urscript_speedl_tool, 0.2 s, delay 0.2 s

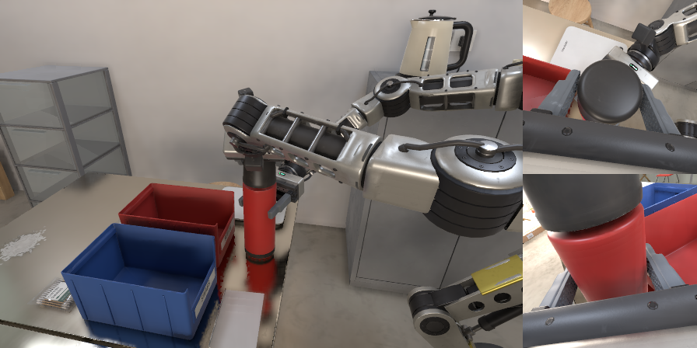R -9 389 589, -58 17 -79, -81 0 59, 74. L -4 276 598, 7 66 75, 100 0 -10, 71. Camera 523, 0 46 89, 100 0 0

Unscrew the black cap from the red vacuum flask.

speedl(in_tool([-0.002, 0.001, 0.001, 0.00, 0.00, 0.00]), a=5) # right
rq_move(108) # right
speedl(in_tool([0.002, 0.001, -0.002, 0.00, 0.00, 0.00]), a=5) # left
rq_move(63) # left
